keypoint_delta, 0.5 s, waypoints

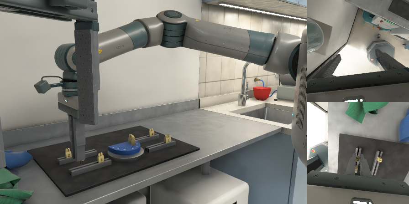R -202 276 653, 0 100 0, -64 -1 77, 13. L -110 83 263, 0 100 0, 36 0 93, 128. Base. Camera 336, 0 19 98, 100 0 0

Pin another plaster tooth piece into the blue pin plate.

R569451552504500512496501489 L500500500500500500500500500 B500500500
